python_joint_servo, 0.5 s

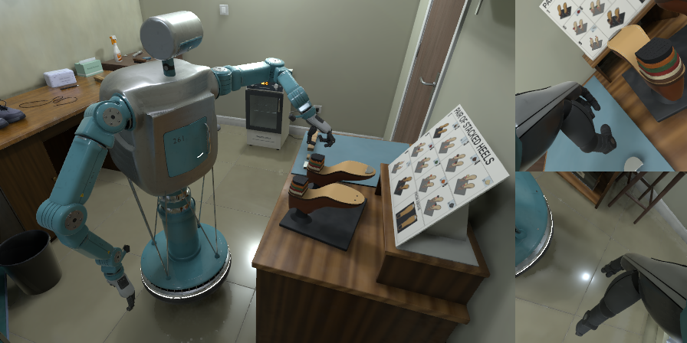R joints 31 50 -117 77 -15 -31 113, 107 -384 426, -49 -14 -86, 86 4 -50, 96, tips 15 -12 123, 21 106 124, 4 106 125. L joints 98 85 -95 124 49 -64 68, 490 407 883, 3 1 -100, -95 -30 -3, 20, tips 17 -22 106, 17 -71 107, 7 -43 74. Torso joints 222. Base. Camera 959 -606 1476, -52 66 -55, 78 62 1
right.servo_j([0.533, 0.877, -2.034, 1.336, -0.256, -0.549, 1.978])
right.gripper.move(0.096)
right.move_thumb(0.015, -0.012, 0.123)
right.move_index(0.021, 0.106, 0.124)
right.move_middle(0.004, 0.106, 0.125)
left.servo_j([1.705, 1.485, -1.658, 2.159, 0.852, -1.113, 1.179])
left.gripper.move(0.020)
left.move_thumb(0.017, -0.022, 0.106)
left.move_index(0.017, -0.071, 0.107)
left.move_middle(0.007, -0.043, 0.074)
torso.move(0.222)
base.move(0.000, 0.000, 0.000)

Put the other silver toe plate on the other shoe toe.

right.servo_j([0.540, 0.889, -2.036, 1.358, -0.254, -0.559, 1.972])
left.servo_j([1.518, 1.687, -1.800, 2.269, 0.538, -0.921, 1.381])
torso.move(0.218)
